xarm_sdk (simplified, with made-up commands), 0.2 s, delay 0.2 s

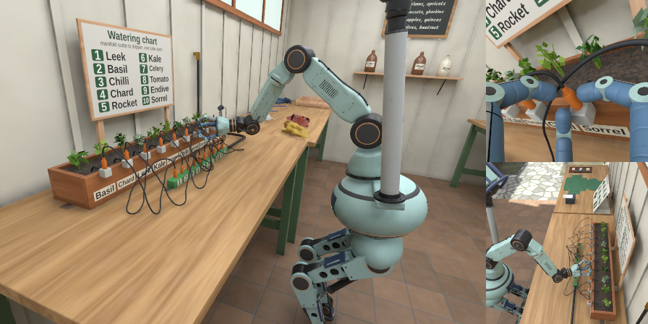R 671 45 133, 89 44 -9, 15 -49 -86, 24, tips 0 -20 132, 17 10 132, -19 7 132. Base. Camera 59 1074 418, 32 -88 -35, -93 -36 6
arm.set_servo_cartesian([671.2, 45.4, 133.4, -95.8, -30.2, -60.9])
arm.set_gripper_position(147)
arm.move_thumb(0.0, -20.4, 132.4)
arm.move_index(17.0, 10.3, 132.1)
arm.move_middle(-19.4, 6.6, 131.7)
base.move(0.0, 0.0, 0.0)

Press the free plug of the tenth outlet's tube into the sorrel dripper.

arm.set_servo_cartesian([629.3, 25.6, 157.7, -97.6, -29.4, -60.5])
arm.set_gripper_position(154)
arm.move_thumb(0.0, -20.4, 132.8)
arm.move_index(18.3, 10.7, 132.1)
arm.move_middle(-18.0, 10.6, 132.6)
